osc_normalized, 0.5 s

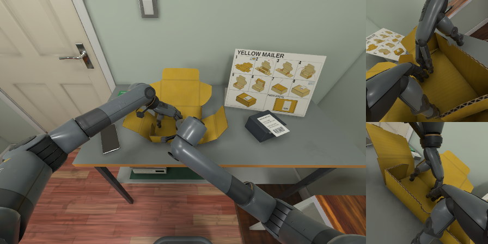R 523 8 31, 7 2 -100, 99 14 7, 96, tips 17 -17 120, 29 104 124, 6 107 125, -18 107 121. L 610 68 19, 3 -1 -100, -9 100 -2, 79, tips 17 1 124, 28 -95 125, 6 -94 125, -17 -95 121. Base. Head 0 47. Camera 125 1 555, 68 0 -73, 0 -100 0

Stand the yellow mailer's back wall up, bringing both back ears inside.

[-0.025, 0.004, 0.071, 0.000, 0.000, 0.000, -1.00, 0.000, 0.014, 0.009, 0.000, 0.000, 0.000, 0.000, 0.000, 0.000, 0.000, 0.000, 0.000, 0.000, 0.000, 0.000, 0.000, 0.000, 0.000, -0.74, 0.000, 0.000, 0.000, 0.000, 0.000, 0.000, 0.000, 0.000, 0.000, 0.000, 0.000, 0.000, 0.000, 0.000, 0.000, 0.000, 0.000]
